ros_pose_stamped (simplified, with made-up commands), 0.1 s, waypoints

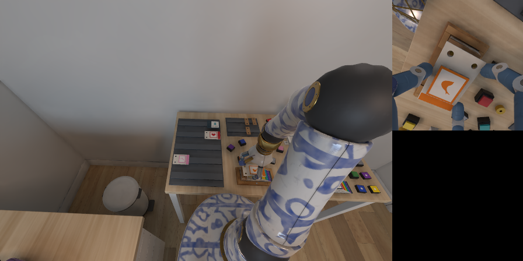R 348 -88 77, 0 0 -100, 100 -3 0, 69, tips 0 -45 147, 36 21 147, -36 21 147. Base. Camera 16 153 743, 62 1 -78, 2 -100 0
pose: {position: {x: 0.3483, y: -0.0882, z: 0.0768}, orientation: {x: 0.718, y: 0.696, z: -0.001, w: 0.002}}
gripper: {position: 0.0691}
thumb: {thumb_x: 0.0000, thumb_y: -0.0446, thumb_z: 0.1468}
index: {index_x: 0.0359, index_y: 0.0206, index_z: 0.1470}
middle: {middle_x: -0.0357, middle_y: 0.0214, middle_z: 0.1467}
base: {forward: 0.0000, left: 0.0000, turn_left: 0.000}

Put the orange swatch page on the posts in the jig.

pose: {position: {x: 0.3524, y: -0.0901, z: 0.0728}, orientation: {x: 0.718, y: 0.696, z: -0.002, w: 0.002}}
gripper: {position: 0.0543}
thumb: {thumb_x: 0.0000, thumb_y: -0.0369, thumb_z: 0.1459}
index: {index_x: 0.0342, index_y: 0.0154, index_z: 0.1465}
middle: {middle_x: -0.0325, middle_y: 0.0161, middle_z: 0.1452}
base: {forward: 0.0001, left: 0.0003, turn_left: 0.001}
